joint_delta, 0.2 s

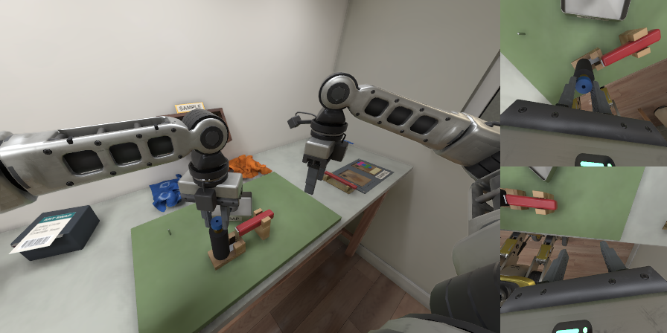R joints 101 81 -80 119 102 -107 16, 336 -350 1021, 0 0 -100, 41 -91 0, 60. L joints 100 -4 -90 82 100 -91 -130, 378 -104 972, 0 1 -100, -60 -80 -1, 28. Torso joints 371. Base. Camera 119 -44 1268, 75 -42 -51, -49 -87 0

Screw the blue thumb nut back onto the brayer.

L485503516502485489246515 B500500500
